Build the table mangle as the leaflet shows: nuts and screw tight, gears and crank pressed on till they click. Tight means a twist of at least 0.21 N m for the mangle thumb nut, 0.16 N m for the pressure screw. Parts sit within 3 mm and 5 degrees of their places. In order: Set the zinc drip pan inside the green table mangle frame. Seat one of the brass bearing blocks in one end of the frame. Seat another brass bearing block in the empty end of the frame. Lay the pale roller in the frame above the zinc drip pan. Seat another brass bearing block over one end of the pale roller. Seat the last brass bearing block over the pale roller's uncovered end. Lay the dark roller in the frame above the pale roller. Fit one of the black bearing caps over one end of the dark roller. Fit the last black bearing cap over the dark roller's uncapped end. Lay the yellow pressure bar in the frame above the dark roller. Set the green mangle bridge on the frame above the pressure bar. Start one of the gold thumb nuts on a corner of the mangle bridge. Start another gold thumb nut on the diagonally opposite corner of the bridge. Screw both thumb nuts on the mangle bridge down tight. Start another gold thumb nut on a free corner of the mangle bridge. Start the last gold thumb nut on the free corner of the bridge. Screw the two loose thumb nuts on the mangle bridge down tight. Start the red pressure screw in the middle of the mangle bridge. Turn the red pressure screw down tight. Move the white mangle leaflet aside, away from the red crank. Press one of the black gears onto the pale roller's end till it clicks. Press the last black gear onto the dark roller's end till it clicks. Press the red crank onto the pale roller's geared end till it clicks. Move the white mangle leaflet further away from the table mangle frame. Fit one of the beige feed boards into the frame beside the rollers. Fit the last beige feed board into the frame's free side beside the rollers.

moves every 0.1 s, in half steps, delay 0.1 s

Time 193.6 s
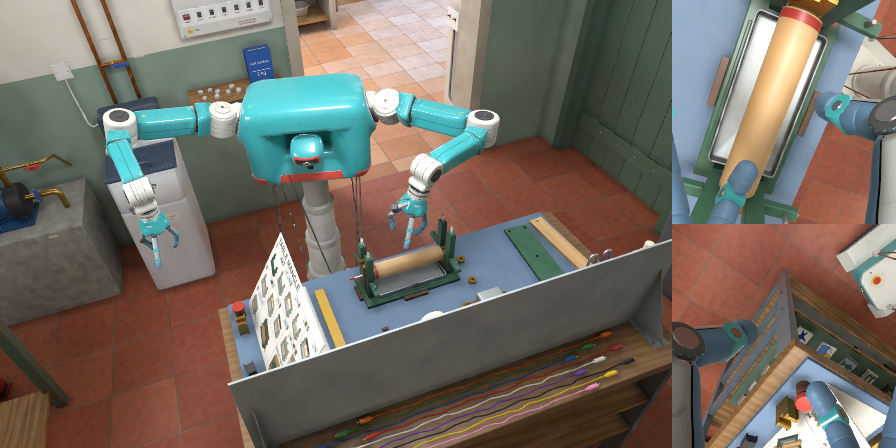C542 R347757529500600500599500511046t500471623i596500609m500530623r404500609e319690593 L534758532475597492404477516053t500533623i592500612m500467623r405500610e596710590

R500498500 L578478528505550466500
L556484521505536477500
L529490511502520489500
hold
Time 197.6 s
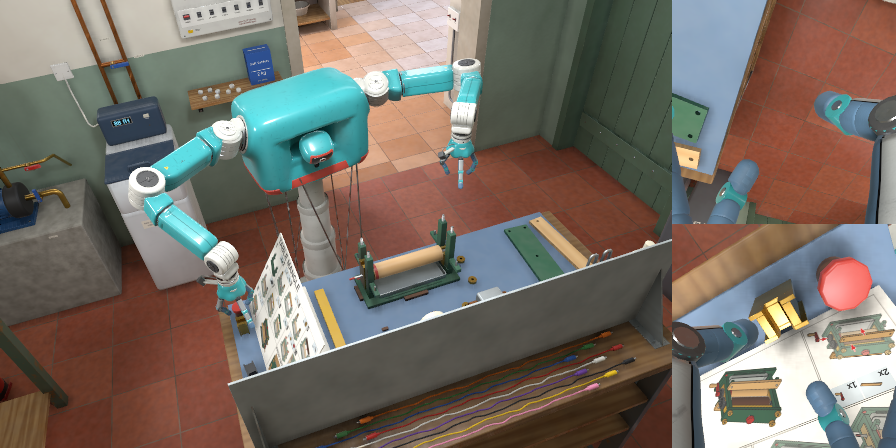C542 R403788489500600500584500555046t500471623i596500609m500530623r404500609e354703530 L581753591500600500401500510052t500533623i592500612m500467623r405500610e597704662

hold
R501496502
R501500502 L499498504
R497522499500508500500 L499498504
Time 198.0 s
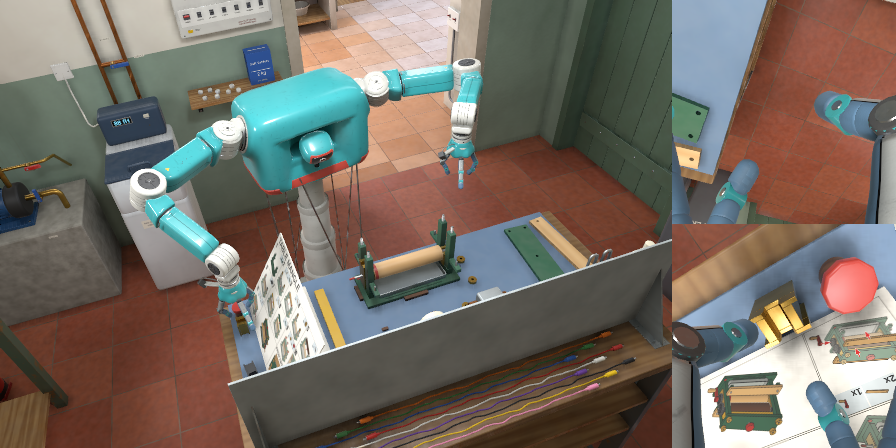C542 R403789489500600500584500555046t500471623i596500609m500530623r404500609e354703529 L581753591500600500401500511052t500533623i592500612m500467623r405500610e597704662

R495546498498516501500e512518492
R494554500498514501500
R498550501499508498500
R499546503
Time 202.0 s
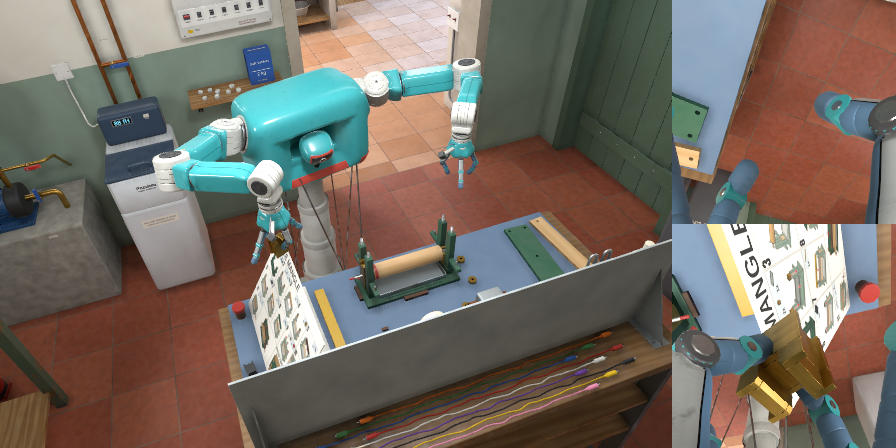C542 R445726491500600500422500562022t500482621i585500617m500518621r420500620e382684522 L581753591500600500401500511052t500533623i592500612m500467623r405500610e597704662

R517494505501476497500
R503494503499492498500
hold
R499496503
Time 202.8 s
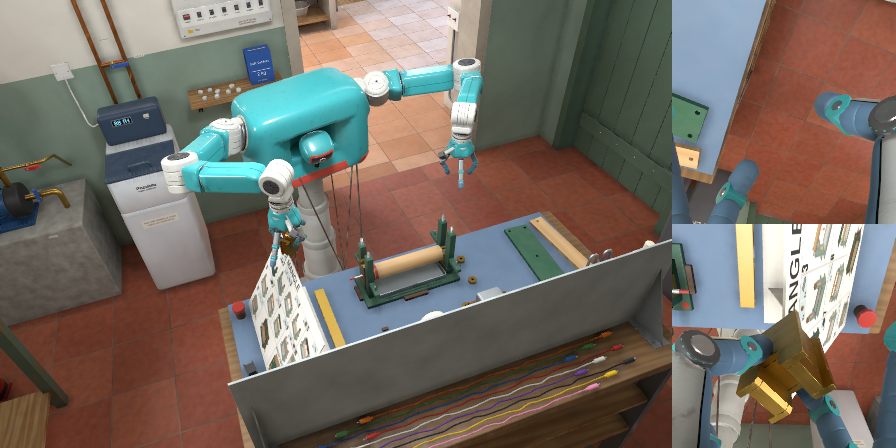C542 R450727491500600500410500543022t500482621i585500617m500518621r420500620e386684521 L581753591500600500401500511052t500533623i592500612m500467623r405500610e597703662

B500500505
B500500514
B499500525
L500496506 B499501536
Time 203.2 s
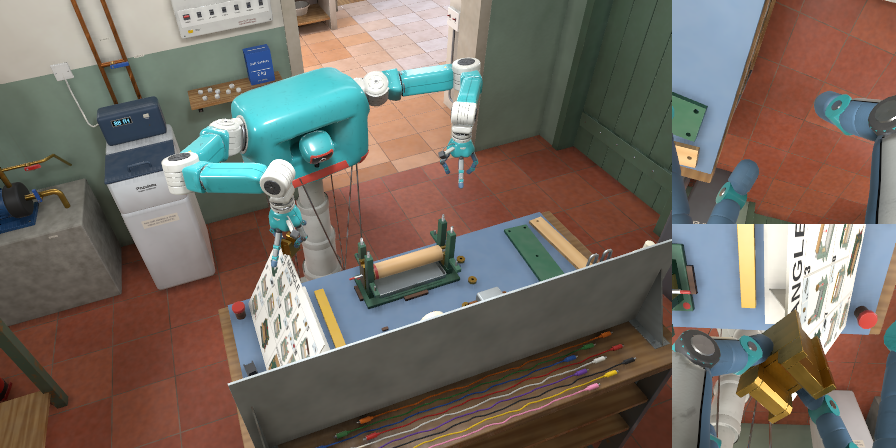C542 R452727491500600500409500542022t500482621i585500617m500518621r420500620e387684520 L582753592500600500400500509052t500533623i592500612m500467623r405500610e597703664

R502494506 B499502544
B499503552
B499505559
L501498502 B499506567
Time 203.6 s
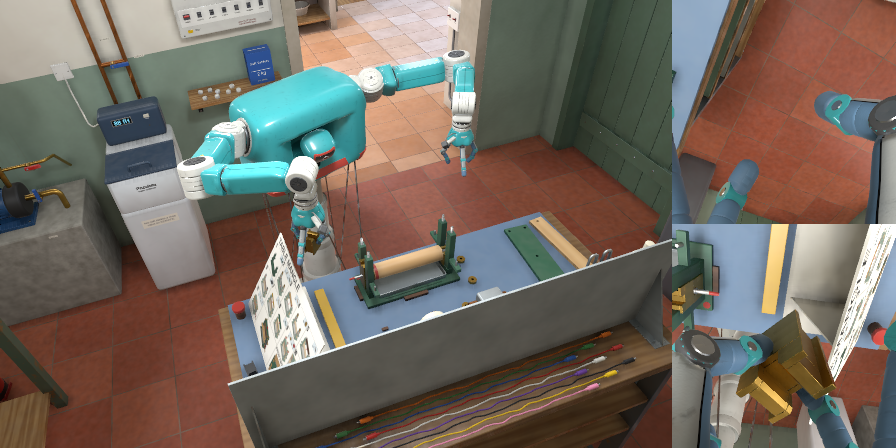C542 R468726492501600500405500531022t500482621i585500617m500518621r420500620e401684512 L584753609500600500400500497052t500533623i592500612m500467623r405500610e591703681

R501494502 B499508570
B499511574
R501494502500498500500 B499513578
B500516582
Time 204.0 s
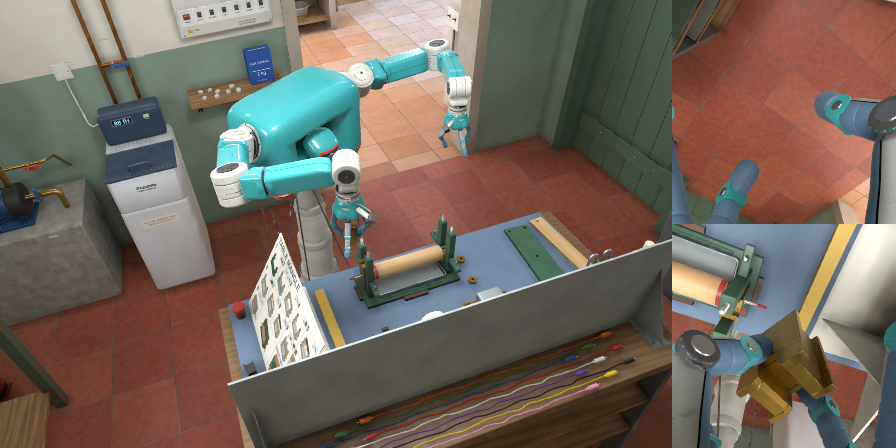C542 R495726497500600500401500511022t500482621i585500617m500518621r420500620e425684503 L585753635500600500403500477052t500533623i592500612m500467623r405500610e577703707

L499498503 B501518584
B502521579
B502523574
L500498500 B502526566
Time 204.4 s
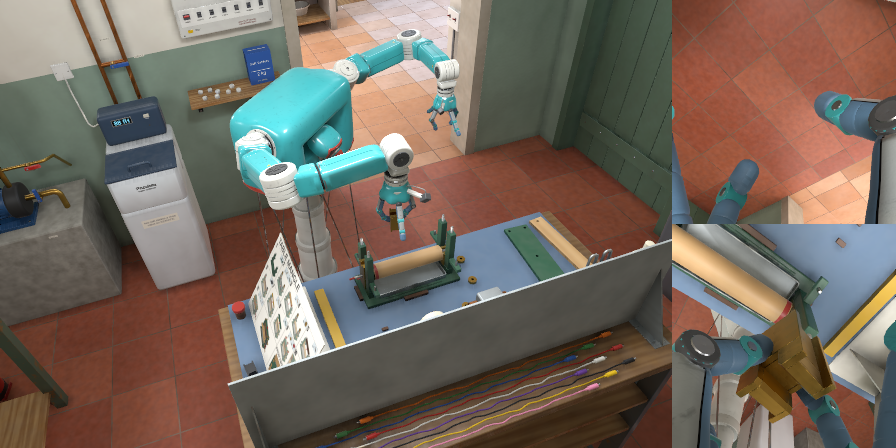C542 R527726511500600501401500485022t500482621i585500617m500518621r420500620e457684499 L579753667500600500412500453052t500533623i592500612m500467623r405500610e553703735

B501529558
B500531556
B500534551
B500535547
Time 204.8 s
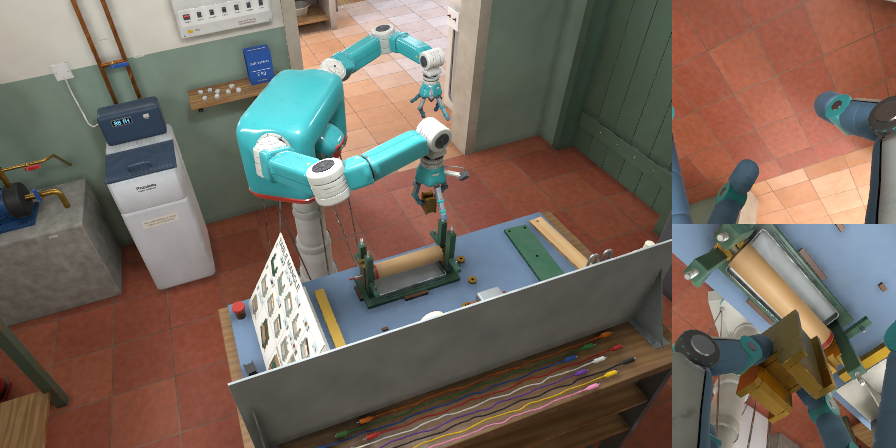C542 R550726526500600501406500466022t500482621i585500617m500518621r420500620e484684501 L571753689500600500422500437052t500533623i592500612m500467623r405500610e531703751

B500537536
R499496498 L502498499 B499539522
B499541516
L495494498 B498541512
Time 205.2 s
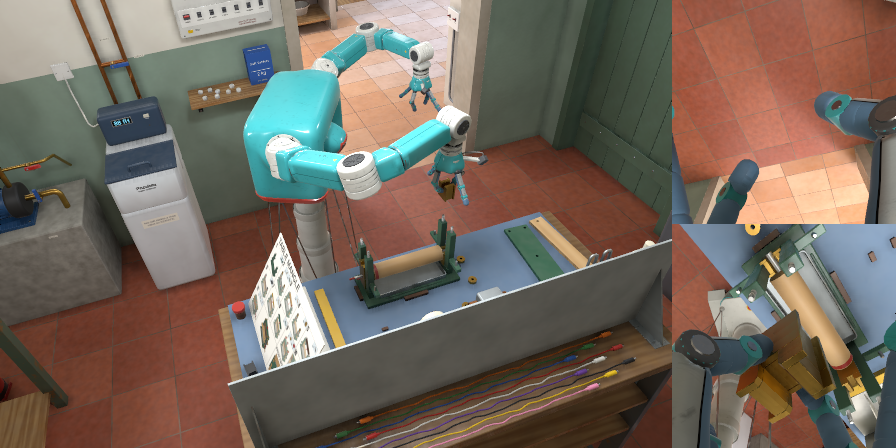C542 R563727537500600501411500455022t500482621i585500617m500518621r419500620e500684504 L564753702500600500431500428052t500533623i592500612m500467623r405500610e517703758

hold
R496494499500502500500
hold
hold
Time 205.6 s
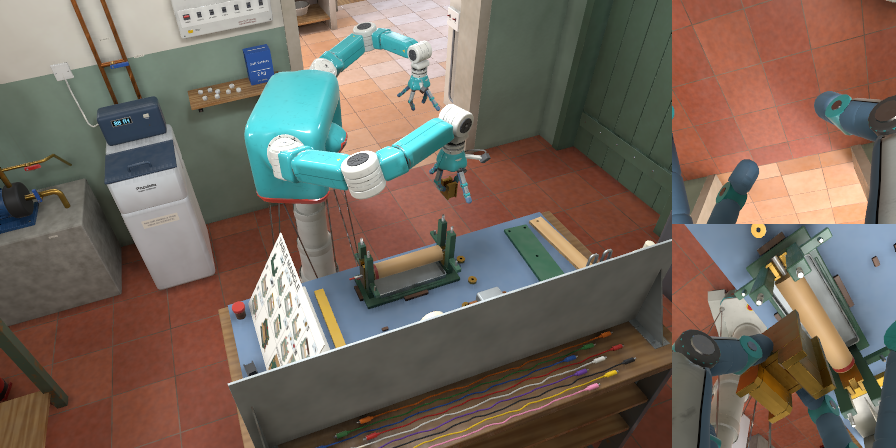C542 R564727539500600501412500453022t500482621i585500617m500518621r419500620e502684505 L563753703500600500432500427052t500533623i592500612m500467623r405500610e515703759

R499494503
hold
hold
hold
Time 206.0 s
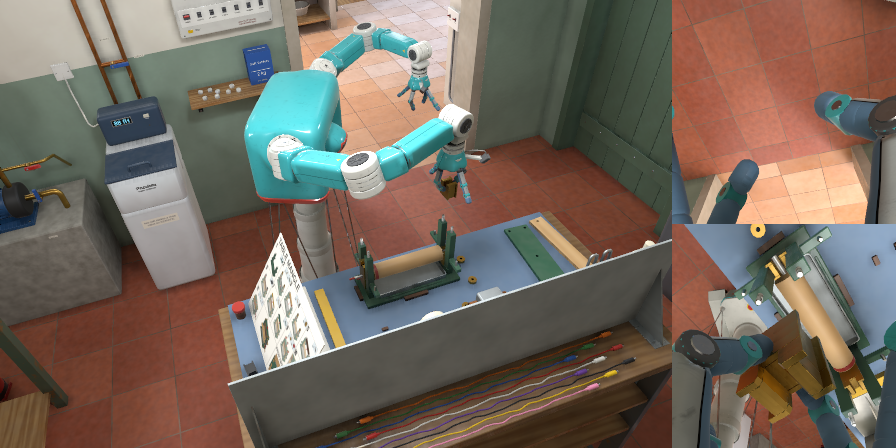C542 R564727539500600501411500454022t500482621i585500617m500518621r419500620e502684505 L563753703500600500432500427052t500533623i592500612m500467623r405500610e515703759

L498498501
hold
R497508503 B500500500
R496532506
R496560508
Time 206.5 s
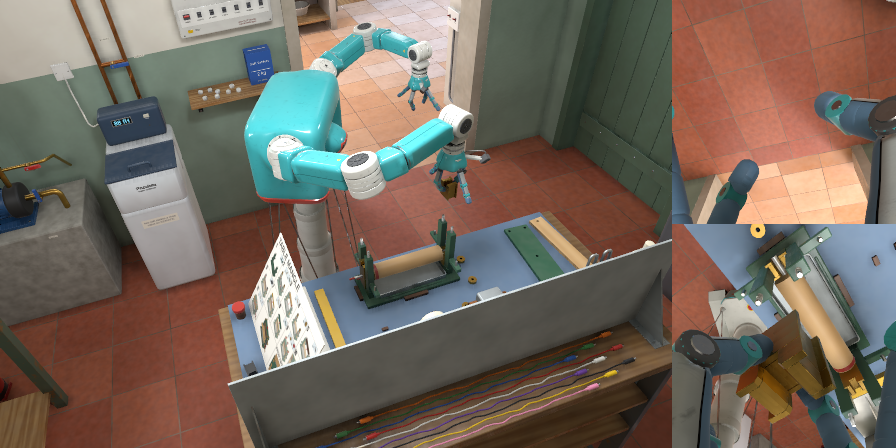C542 R564727538500600501411500454022t500482621i585500617m500518621r419500620e502685504 L564753703500600500431500427052t500533623i592500612m500467623r405500610e517703758

R499580515498498501500 L493496505
R494576519
R491560512 L494496502
R493538505 L501498497
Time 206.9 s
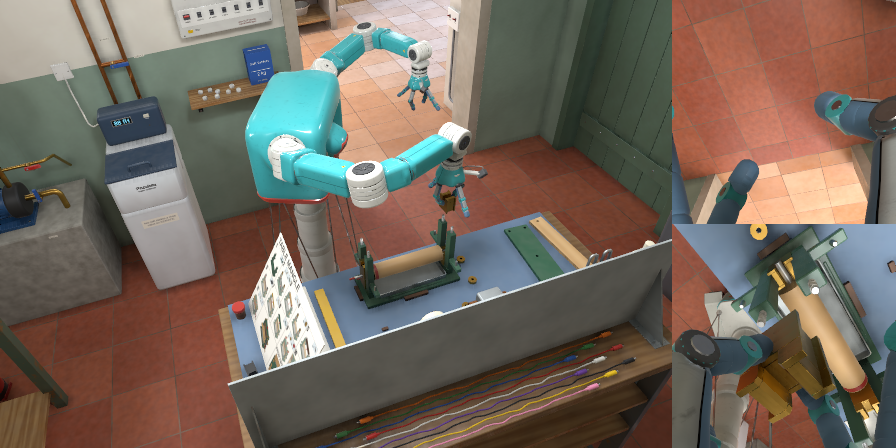C542 R564743542499600500412499453022t500482621i585500617m500518621r419500620e504692504 L563753704500600500432500427052t500533623i592500612m500467623r405500610e515703759

R497514499 L503498497
hold
R496492501
hold
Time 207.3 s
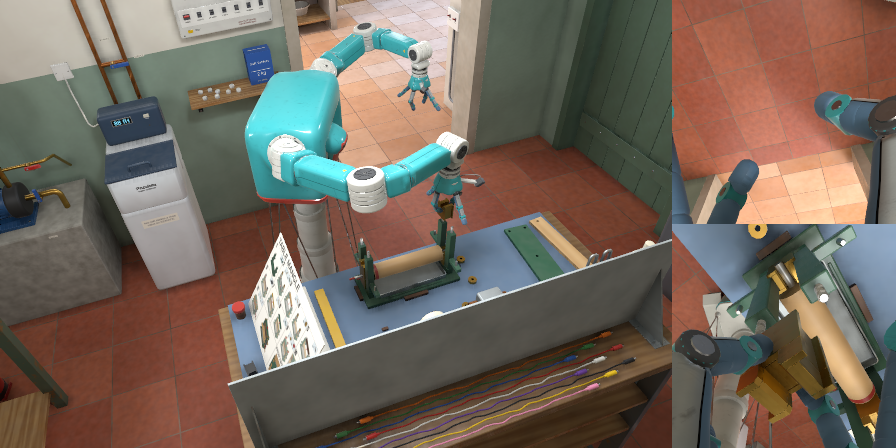C542 R564749542499600500412499453022t500482621i585500617m500518621r419500620e504694503 L563753703500600500432500427052t500533623i592500612m500467623r405500610e515703759

R502506499499502498500t500524485m500464473
R511528494497508499500t500520489m500469479
R512538492497510499500t500517491m500473483
R508530493497508499500t500516492m500475485
